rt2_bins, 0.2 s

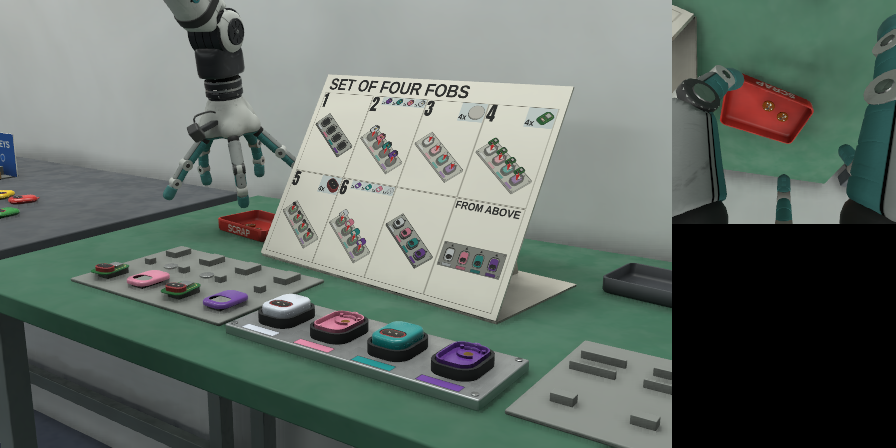R 756 -82 884, 16 -2 -99, 82 57 12, 137, tips 0 -75 147, 112 -37 129, 45 62 147, -46 63 147, -112 -37 130. Base. Camera -388 -700 1138, 90 35 -24, 36 -93 -1

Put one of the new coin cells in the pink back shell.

0 108 134 126 126 132 151 57 128 130 128 128 128 128 125 123 128 131 124 128 128 128 128 128 128 128
